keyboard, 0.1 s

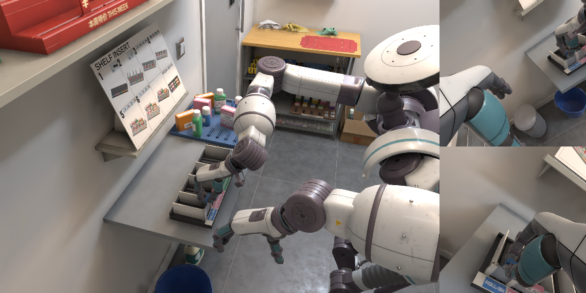R -45 864 839, -9 100 1, -95 -9 30, 3, tips 21 46 153, 30 69 154, 5 70 154. L 75 710 512, 0 100 0, 95 0 -33, 119, tips 22 14 152, 30 -130 154, 6 -130 154. Base. Camera 972, 0 61 80, 100 0 0

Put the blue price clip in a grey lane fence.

R> f1 x3
